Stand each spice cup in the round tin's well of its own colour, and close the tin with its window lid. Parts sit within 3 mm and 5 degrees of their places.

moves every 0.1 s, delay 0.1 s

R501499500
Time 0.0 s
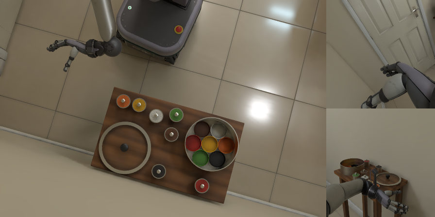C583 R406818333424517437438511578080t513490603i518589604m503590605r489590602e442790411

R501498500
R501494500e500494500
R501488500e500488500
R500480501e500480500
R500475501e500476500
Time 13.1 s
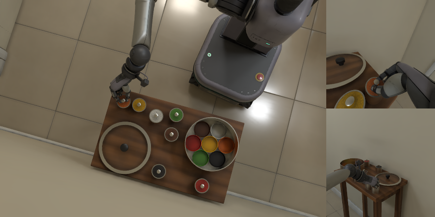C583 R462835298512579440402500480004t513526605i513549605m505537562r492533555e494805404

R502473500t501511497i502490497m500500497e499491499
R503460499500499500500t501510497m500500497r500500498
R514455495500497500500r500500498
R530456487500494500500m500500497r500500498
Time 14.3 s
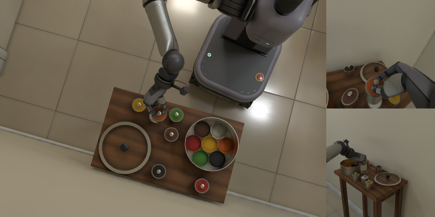C583 R498810283523579443407499462004t513526604i514548605m506538553r492535548e493782392

R564494473500491500500
R564495473500491500500t501510497i501492497r500501499
R564496474500491499500
R564497474500490499500
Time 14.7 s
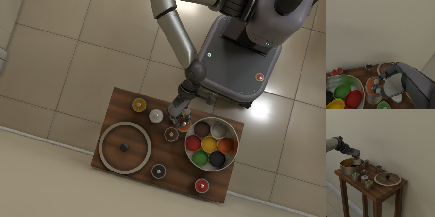C583 R519808273528579446412499453004t513526604i514548605m506538552r492536547e497769379

R564499473500490500500
R565501473500491500500
R562503474500491500500
R557505477500492500500
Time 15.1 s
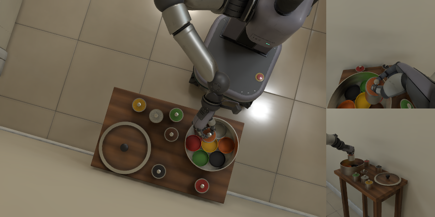C583 R540808264534579449417500444004t513527604i513548605m506538552r492536547e504760364

R547507481500493500500
R537509486499495500500
R525510490499496499500
R515509494
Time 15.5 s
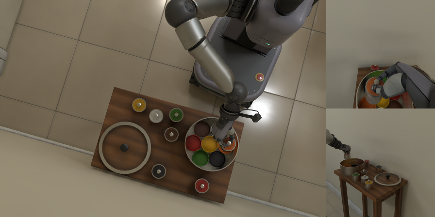C583 R556811258538579452422500438004t513527604i513548605m506538552r492536547e512757352

R507507497500498500500
hold
hold
hold
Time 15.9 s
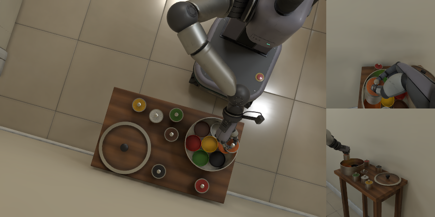C583 R558813256539579453423500436004t513527604i513548605m506538552r492536547e514757349

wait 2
R501504502
R501510502
R501520502
R501527501
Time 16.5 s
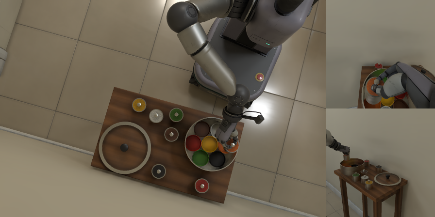C583 R558814257539579453423500436004t513527604i513548605m506538552r492536547e514758348

R501532501
R500533501
R500529501
R500525500
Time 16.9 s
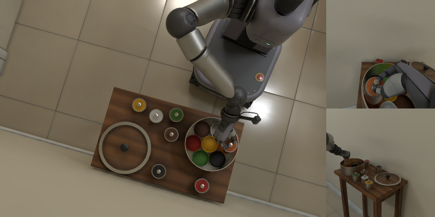C583 R558824257539579453423500436004t513527604i513548605m506538552r492536547e513761345

R501519500
R501514500
R501509501
R501506501t500508498i501494498
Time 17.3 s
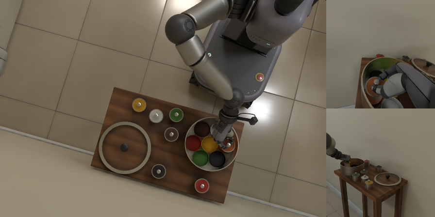C583 R558831257539579453423500436004t513527604i513548605m506538552r492536547e513765342

R501504501t500503499i500498499
Rt500499500i500501500
R501501500t500497500i500502500
Rt501496500i500503500
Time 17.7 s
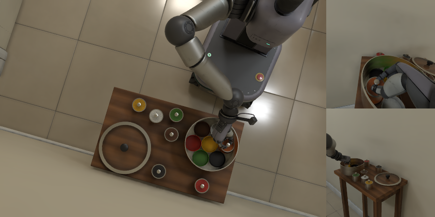C583 R558833257539579453423500436005t513526604i513550605m506538552r492536547e513766341

Rt500496500i499504500
Rt500498500i499505500m500500501r500499501
Rm500500502r500499504
Rm500499506r500498505
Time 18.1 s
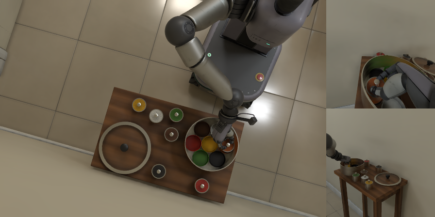C583 R558834257539579453423500436011t513522604i513554605m506538552r492536547e513766341

R501495500i500501500m500497506r500498505
R500487500501501501500m500499506r500499504
R493478501504501503500m500501503r500500503
R482471503507503506500m499501503r500500502e501481517
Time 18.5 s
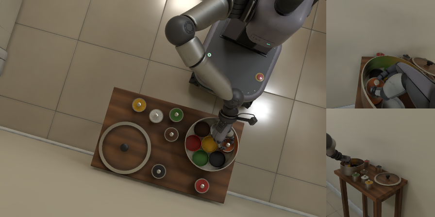C583 R558832257539579453423500436011t513522604i512556605m506536559r492534553e513765341

R468470506511503508500t499497500i500503500
R454474508513504509500r500500501
R445482509515505510500m500500501
R440489510516505511500
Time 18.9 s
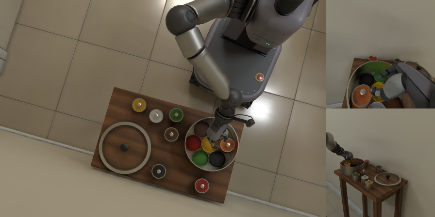C583 R549824259531587461421500439014t513520604i513558605m505537562r492534555e513759348

R439495510516505512500
R438500510516505512500
R441503509515505511500
R446506509514504510500
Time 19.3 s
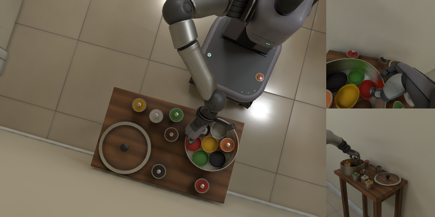C583 R528821263518595476417501444016t512519604i513559605m505537562r492534555e511758354

R455509508512504509500
R465510506510503507500
R477510504507502505500
R487508502505501504500
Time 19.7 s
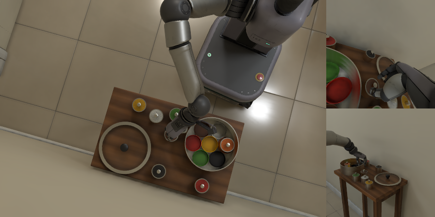C583 R511824266507599490415501448016t512519604i513559605m505537562r492534555e509759354

R494506501
hold
hold
hold
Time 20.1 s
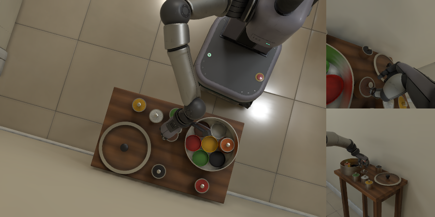C583 R507827267504600494414500449016t512519604i513559605m505537562r492534555e509760353

R501505500
R500511500
R500515500
R500516500t500501500
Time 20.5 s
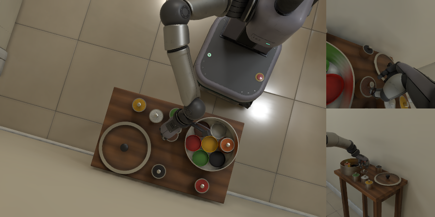C583 R507829267504600494414500449016t512519604i513559605m505537562r492534555e509761352

R501514500t501505499i501495499
R501511500t500503500i500497500
R501506500t500504500i500496500
R501504500i500497501
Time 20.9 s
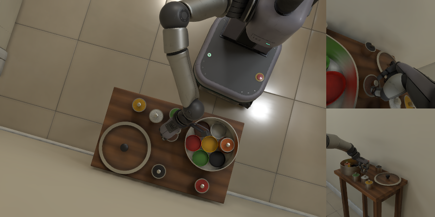C583 R506834267504600494414500449011t513522604i513556605m505537562r492534555e509762351

Rt500503500i500496500
Rt500503500i500495500
Rt500504500i500494500
Ri500495500
